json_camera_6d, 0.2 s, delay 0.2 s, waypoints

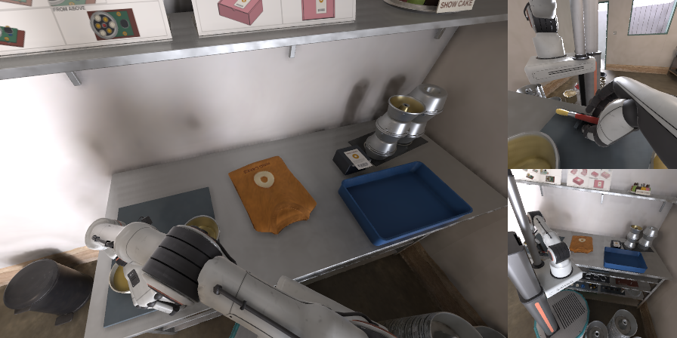R -213 376 663, 63 45 63, 29 61 -74, 29, tips 22 41 176, 33 91 178, 9 92 178, -14 55 90, -30 54 81. Base. Head 26 50. Camera 1645, 0 -64 -77
{"arm": {"position": [-0.213, 0.376, 0.663], "rotation": [0.716, -0.651, -0.250, 0.295, 0.608, -0.738], "gripper": 0.029, "thumb": [0.022, 0.041, 0.176], "index": [0.033, 0.091, 0.178], "middle": [0.009, 0.092, 0.178], "ring": [-0.014, 0.055, 0.090], "little": [-0.030, 0.054, 0.081]}, "base": [0.000, 0.000, 0.000], "head": [0.455, 0.873]}

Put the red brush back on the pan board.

{"arm": {"position": [-0.214, 0.366, 0.651], "rotation": [0.721, -0.646, -0.252, 0.289, 0.610, -0.738], "gripper": 0.029, "thumb": [0.021, 0.041, 0.176], "index": [0.033, 0.093, 0.178], "middle": [0.009, 0.092, 0.178], "ring": [-0.014, 0.057, 0.094], "little": [-0.030, 0.055, 0.084]}, "base": [0.000, 0.000, 0.000], "head": [0.449, 0.871]}
